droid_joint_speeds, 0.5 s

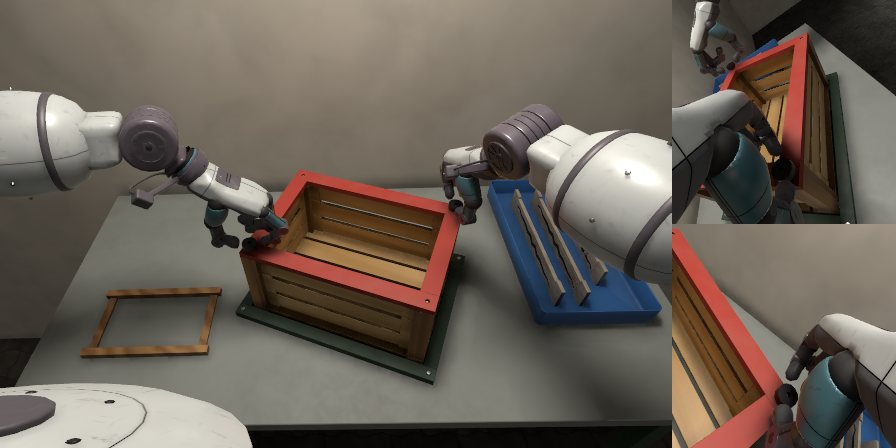R joints 150 46 -111 98 91 -50 24, 838 -156 191, 0 -1 -100, 87 49 -1, 20, tips 24 30 134, 25 86 136, 9 54 93. L joints -11 119 52 121 120 -46 -19, 620 177 189, -2 0 -100, -41 91 1, 20, tips 25 -30 133, 25 -87 135, 9 -54 92. Torso joints 284. Base. Camera 191 -175 764, 65 28 -71, 36 -93 -3

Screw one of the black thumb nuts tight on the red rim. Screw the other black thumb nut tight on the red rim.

[-0.37, -0.04, 0.46, -0.38, 0.75, -0.33, -1.68, 0.84, 0.000, 0.000, 0.000, 0.000, 0.000, 0.000, 0.000, 0.000, 0.000, 0.36, 0.12, -0.34, 0.30, -1.04, 0.05, 1.94, 0.83, 0.000, 0.000, 0.000, 0.000, 0.000, 0.000, 0.000, 0.000, 0.000, 0.000, 0.000, 0.000, 0.000]
